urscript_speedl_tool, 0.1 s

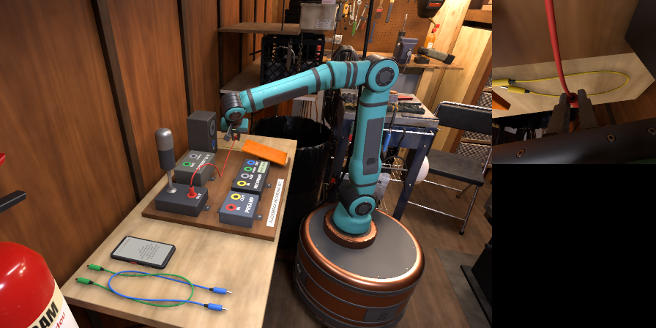R -35 529 1131, 4 83 56, -100 0 7, 14. Camera 596, 1 51 86, 100 -2 0

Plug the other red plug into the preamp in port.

speedl(in_tool([0.030, 0.021, -0.282, 0.00, -0.03, -0.31]), a=5)
rq_move(254)
